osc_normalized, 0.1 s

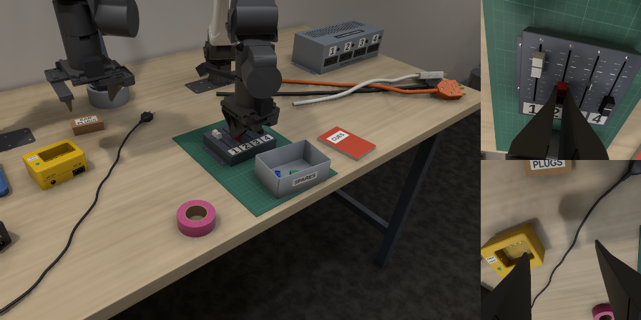R 198 -99 114, 0 1 -100, 4 100 1, 75. L 357 133 42, 2 0 -100, 0 100 0, 10. Camera 881 -268 464, -63 50 -60, 60 80 3

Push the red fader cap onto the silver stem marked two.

[0.000, 0.000, 0.000, 0.000, 0.000, 0.000, -1.00, 0.000, 0.000, 0.000, 0.000, 0.000, 0.000, 0.43]
